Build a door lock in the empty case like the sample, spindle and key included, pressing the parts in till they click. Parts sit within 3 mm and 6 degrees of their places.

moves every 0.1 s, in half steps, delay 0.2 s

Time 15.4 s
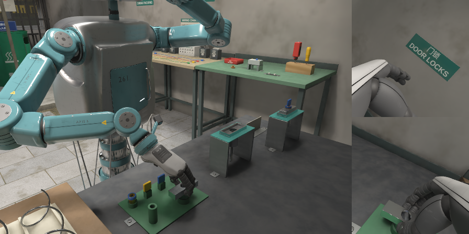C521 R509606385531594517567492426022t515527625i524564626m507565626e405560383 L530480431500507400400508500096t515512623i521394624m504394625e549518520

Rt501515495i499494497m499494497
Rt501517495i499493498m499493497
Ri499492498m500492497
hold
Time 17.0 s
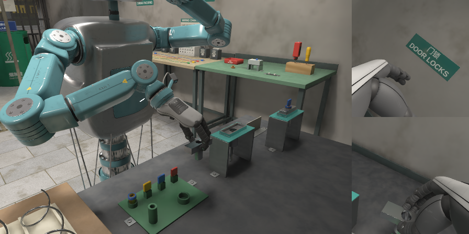C521 R522576400531594517564492424020t514529624i524562625m507564625e427556382 L530480431500507400400508500096t515512623i521394624m504394625e549518520

R568470580
R570484581e596492548
R571494579e588490551
R562500571499500499500e574492552
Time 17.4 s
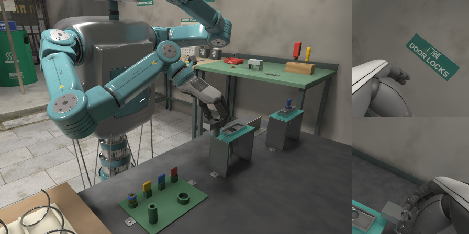C521 R536569416531594516563493423020t515529624i524563625m507564625e449555390 L530479431500507400400508500096t515512623i521394624m504394625e549518520

R553502561e559494547
R540504546
R526508531
R514506515
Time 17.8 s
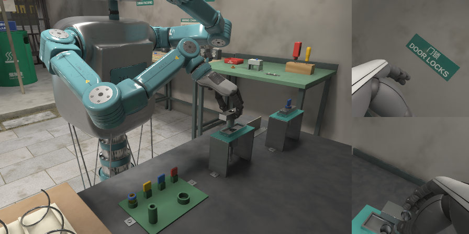C521 R547569428531594516563492423020t515529624i524563625m507564625e460554398 L530480431500507400400508500096t515512623i521394624m504394625e549518520

hold
hold
hold
R499508499501500501500
R499518499504500501500
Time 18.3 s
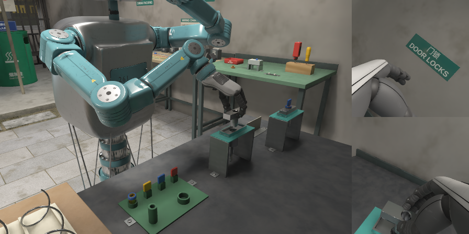C521 R550571431531594516563492423020t515529624i524563625m507564625e464554402 L530480431500507400400508500096t515512623i521394624m504394625e549518520

R500522500
R500520500
R500522500
R500524500
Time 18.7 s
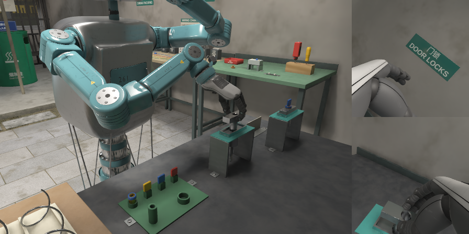C521 R550574431531594518563494423020t515529624i524563625m507564625e463556402 L530480431500507400400508500096t515512623i521394624m504394625e549518520

R500524500
R499524499t502512497i499495499m499494498
R499516499t501504499i500498499m500498499
Rt500499500i500501500m500501500
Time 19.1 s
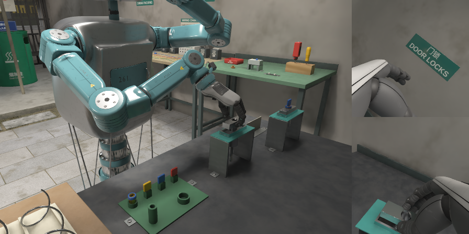C521 R550579431531594518563494423020t515529624i524563625m507564625e461559402 L530480431500507400400508500096t515512623i521394624m504394625e549518520

Rt500499500i500501500m500502500
Rt500499500i500502500m500503500
Rt500498500i500503500m500503500
Rt500496500i500504500m500504500
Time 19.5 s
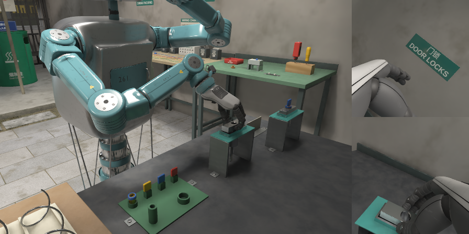C521 R550581431531594517563494423023t515527625i524564626m507566625e461560402 L530479431500507400400508500096t515512623i521394624m504394625e549518520

hold
Rt500499500i500503500m500502500
hold
Rm500499500
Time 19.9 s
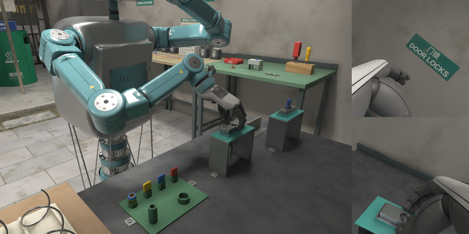C521 R550581431531594518563494423030t515524625i524567625m507570625e461560402 L530480431500507400400508500096t515512623i521394624m504394625e549518520

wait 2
R501488501t500506500i500495500m499495500
R501476501499500501500
R501480501495494509500t500506500i500495500m500495500
R501492501488488516500t500505500i500494500m500495500
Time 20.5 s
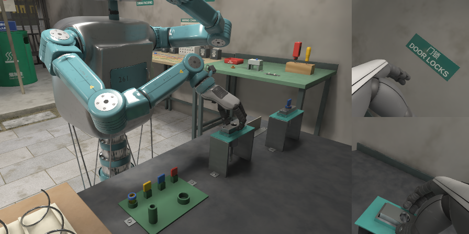C521 R550580431531594518563494423029t515525625i524568626m507568625e461559402 L530480431500507400400508500096t515512623i521394624m504394625e549518520

R504496501486484519500t500505500i500495500m500495500e521466503
R503498503486484519500t500505500i500494500m500495500
R503498503486484519500t500505500i500494500m500495500
R503500503486484519500t500505500i500494500m500495500
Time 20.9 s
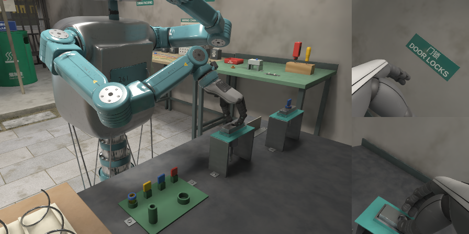C521 R550577431519598512570495429013t516533625i524560626m506561625e466552403 L530479431500507400400508500096t515512623i521394624m504394625e549518520

R504498504486484519500t499505500i500494500m500495500
R503500503486484519500t499505500i500494500m500495500
R501504501t500505500m500495500
R500512500497496503500t501506499i499496499m500497499
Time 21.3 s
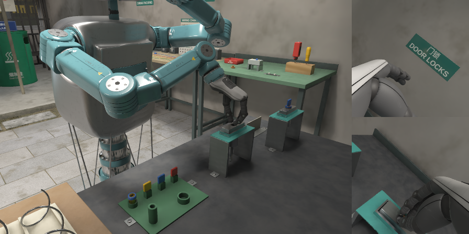C521 R550577431505600504578498437002t515538625i524555626m506556626e469549405 L530480431500507400400508500096t515512623i521394624m504394625e549518520

R500518500t501511496i498494497m500495497
R500520500t501513495i498494497m499494497
R501528499t502516494i498493497m499493497
R501536499m499493497
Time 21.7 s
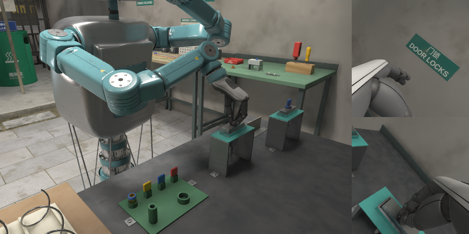C521 R550578431501600500581500441000t515542625i524550626m506552625e470548406 L530479431500507400400508500096t515512623i521394624m504394625e549518520

R501536496500502503500
Rt503515494
hold
hold
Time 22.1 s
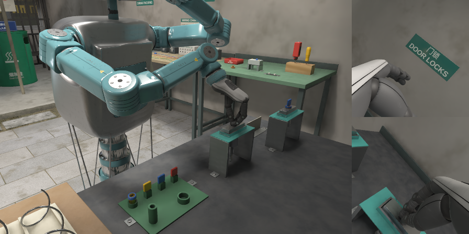C521 R551579432502600500581499441000t514543624i523547624m506548624e470548406 L530479431500507400400508500096t515512623i521394624m504394625e549518520

R493514496
R487496491
R478476483501502501500
R467460476504504493500m500495497e475488465
R451466470509508484500t502506497i500501499m500501499
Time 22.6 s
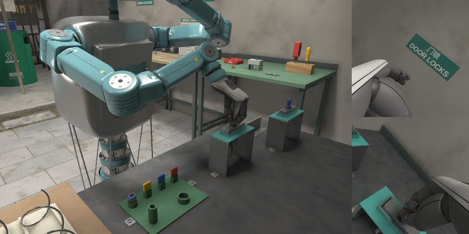C521 R549578430500600500580500441000t514544624i524549625m506550624e469548404 L531480431500507400400508500096t515512623i521394624m504394625e549518520

R440482460516512476500t501489500i502513501m501514501
R435496453521514473500t500478501i501520501m500518501
R431502452521514473500t500477502m500516501
R429510453514510481500t500485501i499513500m500512500
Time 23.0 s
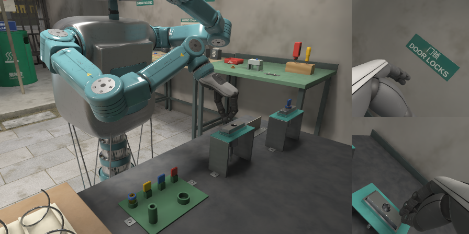C521 R539572424514599508576495435000t515541623i525555625m506557625e455552393 L530479431500507400400508500096t515512623i521394624m504394625e549518520

R426516451508506488500
R423524448e396506461
R419532444e389494463
R417536443501500501500i500501500
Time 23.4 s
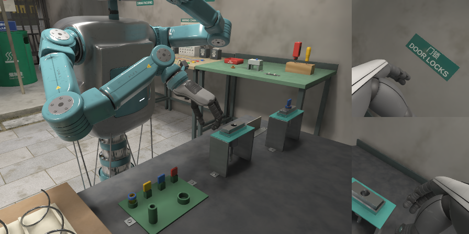C521 R526574415527595516571491430034t515522625i524571626m506571625e439557386 L530479431500507400400508500096t515512623i521394624m504394625e549518520

R414536443
R414534443
R417534443
R417536443
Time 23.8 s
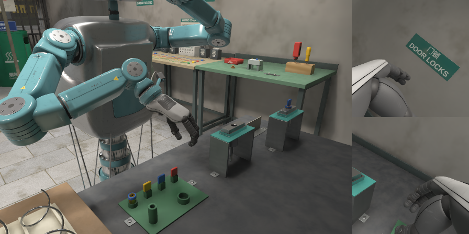C521 R506582402528595517571492430037t515521625i524573626m507573625e407553379 L530479431500507400400508500096t515512623i521394624m504394625e549518520

R414536443
R414536443
R419536444
R431542452
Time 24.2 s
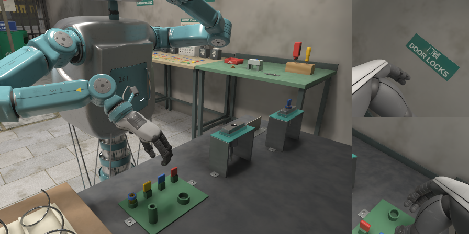C521 R491588391527595517571492430037t515521625i524573626m507573625e389544380 L530479431500507400400508500096t515512623i521394624m504394625e549518520

R447546463
R467546476
R484540488
R496524496
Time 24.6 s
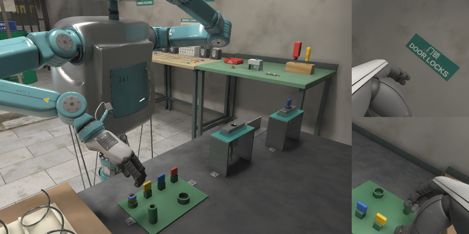C521 R476597381527595516571492430037t515521625i524573626m507573625e377529383 L530479431500507400400508500096t515512623i521394624m504394625e549518520

hold
hold
hold
R504514501t500502500i500498500m500498500
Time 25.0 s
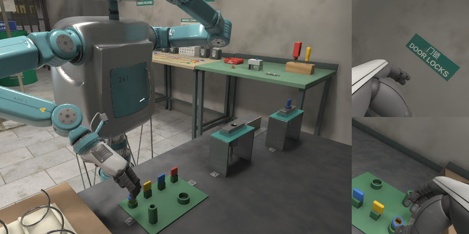C521 R474602380527595517571492430037t515521625i524573626m507573625e376530383 L530479431500507400400508500096t515512623i521394624m504394625e549518520

R507530504
R509538505
R507534504
R503520503
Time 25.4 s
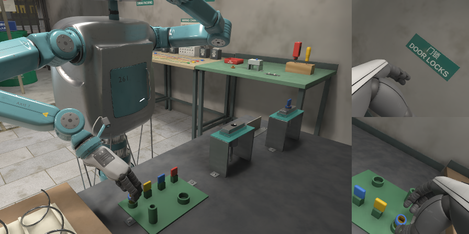C521 R475607380527595517571492430033t515523625i524571626m506571625e378534382 L530480431500507400400508500096t515512623i521394624m504394625e549518520

hold
R500500500
Rt500504500i500496500m500498500
Rt500506500i500494500m500495500
Ri500494500
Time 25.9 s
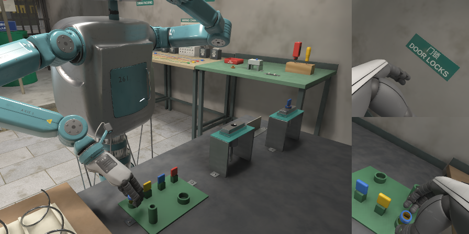C521 R475610381527595517571492430033t515523625i524571626m506571625e379536382 L530479431500507400400508500096t515512623i521394624m504394625e549518520

Rt500506500i500494500m500495500
Rt500505500i500494500m500495500
Rt500502500i500494500m500495500
Rt500499499i500494499m500495500
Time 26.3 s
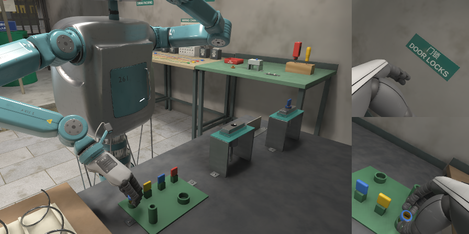C521 R475610381527595517571492430019t515530625i524563626m506564625e379536382 L530479431500507400400508500096t515512623i521394624m504394625e549518520

Ri499499499m500495500
Rm500495500
Rt500502500i499499500m500500499
Rt500508499i500496500m500499499
